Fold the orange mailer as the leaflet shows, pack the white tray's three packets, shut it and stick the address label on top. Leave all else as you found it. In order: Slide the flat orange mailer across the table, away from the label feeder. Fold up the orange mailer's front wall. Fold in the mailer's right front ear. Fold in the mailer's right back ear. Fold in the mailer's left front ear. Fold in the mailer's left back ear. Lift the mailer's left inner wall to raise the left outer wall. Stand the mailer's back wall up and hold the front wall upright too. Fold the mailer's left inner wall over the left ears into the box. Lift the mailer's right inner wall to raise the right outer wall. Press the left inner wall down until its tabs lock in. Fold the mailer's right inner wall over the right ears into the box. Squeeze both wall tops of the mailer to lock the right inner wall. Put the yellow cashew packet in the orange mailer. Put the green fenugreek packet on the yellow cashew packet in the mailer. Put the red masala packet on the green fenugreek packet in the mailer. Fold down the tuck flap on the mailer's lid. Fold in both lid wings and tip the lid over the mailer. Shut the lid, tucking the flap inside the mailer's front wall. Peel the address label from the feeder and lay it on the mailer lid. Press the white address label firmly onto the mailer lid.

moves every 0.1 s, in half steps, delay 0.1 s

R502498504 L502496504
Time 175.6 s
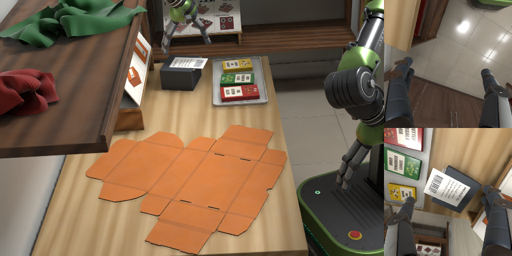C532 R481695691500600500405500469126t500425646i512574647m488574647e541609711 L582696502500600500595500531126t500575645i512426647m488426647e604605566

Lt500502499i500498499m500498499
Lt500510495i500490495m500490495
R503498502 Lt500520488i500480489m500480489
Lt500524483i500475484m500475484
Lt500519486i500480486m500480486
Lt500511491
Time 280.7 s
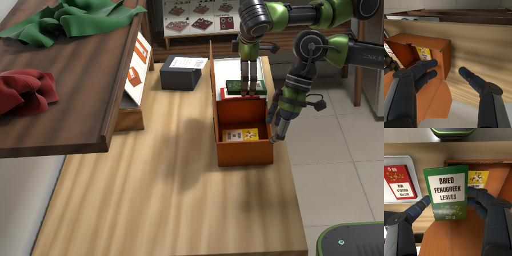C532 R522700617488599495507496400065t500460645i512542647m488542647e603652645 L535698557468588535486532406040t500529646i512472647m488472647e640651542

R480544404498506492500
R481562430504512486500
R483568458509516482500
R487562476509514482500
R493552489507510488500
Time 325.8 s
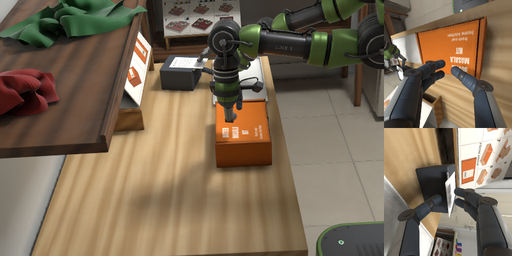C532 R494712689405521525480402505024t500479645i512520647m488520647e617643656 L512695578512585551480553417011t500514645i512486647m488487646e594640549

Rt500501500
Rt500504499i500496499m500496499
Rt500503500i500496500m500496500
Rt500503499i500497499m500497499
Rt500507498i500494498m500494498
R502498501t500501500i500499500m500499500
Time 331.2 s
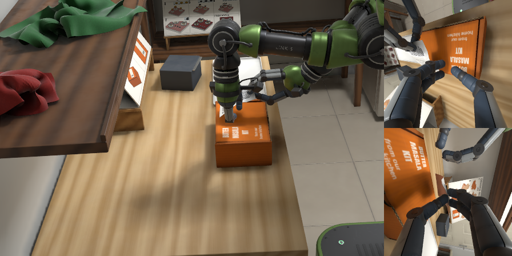C532 R526693600402520504479402500000t500493644i512506646m488506646e626643665 L512695578512585552480553418011t500514645i512486647m488487646e594640549

hold
hold
R501510498
R503522499
R503532499
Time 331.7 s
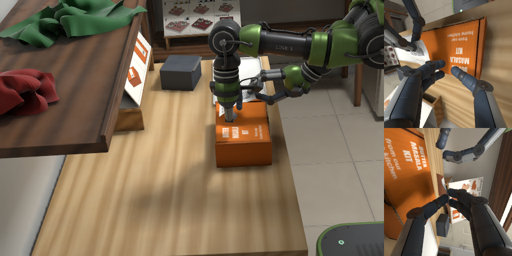C532 R526694600402521504479402500000t500493644i512507646m488506646e626643665 L512695578512585551480553417011t500514645i512486647m488487646e594640549

R503532499499500497500 L501500505
R505530499498500492500 L497504536
R510526499498500485500 L492508568
R512522500497500477500 L489512589
R509518501498500473500 L488516591
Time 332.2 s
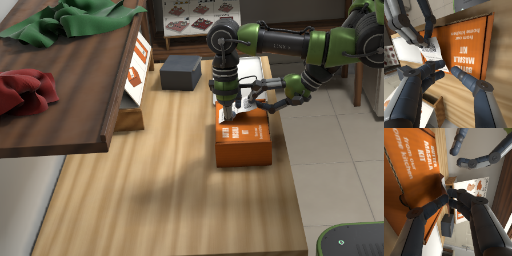C532 R528701599404527504473404501000t500493644i512507646m488506646e625643663 L511696586512585551480553417011t500514645i512486647m488487646e591639552

R507514500499500471500 L491518581
R505512499500500469500 L492522568
R505510499500500469500 L495526548
R504508500499500471500 L498530531
R504506500500500481500 L500534516
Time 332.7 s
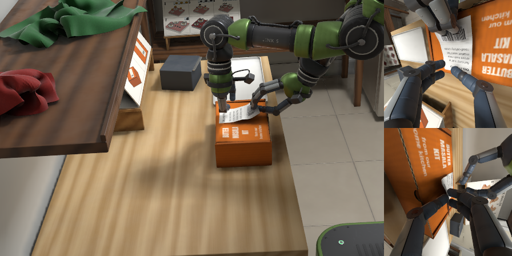C532 R529705599412548504452412502000t500493644i512507646m488506646e624643661 L508701601512585551480553417011t500514645i512486647m488487646e586637557

R503502499 L500536507
L502536501
L503536499
L503524499
Lt500505502
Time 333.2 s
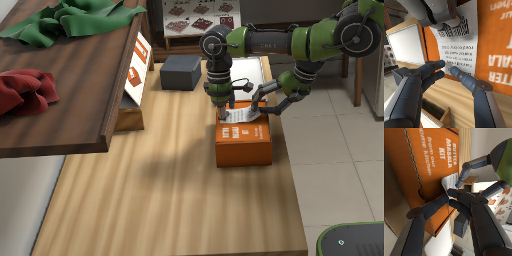C532 R529706599415553504447415501000t500493644i512507646m488506646e624643660 L508708603512585552480553418005t500509643i512486647m488487646e584636558

L504512500t500508504
Ri500493497m500494497 Lt500510504
Ri500494497 Lt500512505
Lt500514506
Lt500516506
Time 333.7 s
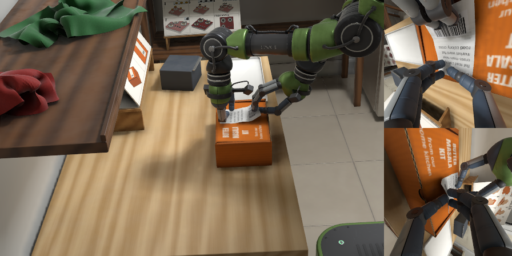C532 R529706599415553504447415501000t500493644i512507646m488506646e624643660 L508709602512585551480553417003t500507642i512486647m488487646e584636558

Rt500503499i500495498m500496498 L505510503t500517506
R497496501t500501499i500498499m500499499 Lt500518506
R495492501t500499500i500501500m500501500 Lt500520507
R495488501t500498500i500502500m500502500 Lt500521507
R495488501t500499500i500501500m500501500 Lt500522507
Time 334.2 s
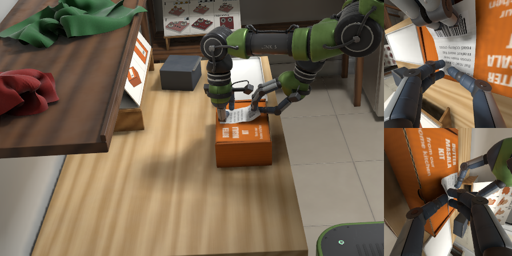C532 R529705599415553504447415502000t500492644i512507646m488507646e624643660 L508708603512585552480553418005t500508643i512486647m488487646e584636558

R495490501t500498500i500502500m500502500 Lt500523507
R495492501t500493500i500507500m500508500 Lt500524506
Rt500485501i500512501m500513501 Lt500525506
Rt500483501 Lt500526506
R502500501t500485501 Lt500526506
